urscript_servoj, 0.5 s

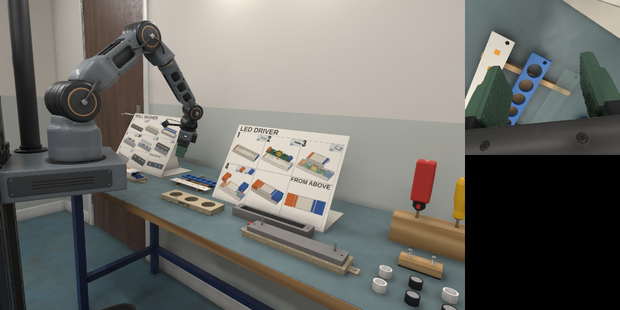R joints -21 40 101 25 45 32, 470 217 129, -15 25 -96, 50 85 15, 67. Torso joints 548. Base. Camera 25 -920 351, 52 83 -19, 85 -52 5
servoj([-0.3683, 0.7026, 1.7582, 0.4286, 0.7776, 0.5555])
rq_move(73)
set_torso([0.548])
set_base([0.000, 0.000, 0.0000])

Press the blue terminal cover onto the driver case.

servoj([-0.2741, 0.8405, 1.5696, 0.5676, 0.7872, 0.8200])
set_base([0.000, 0.000, 0.0002])
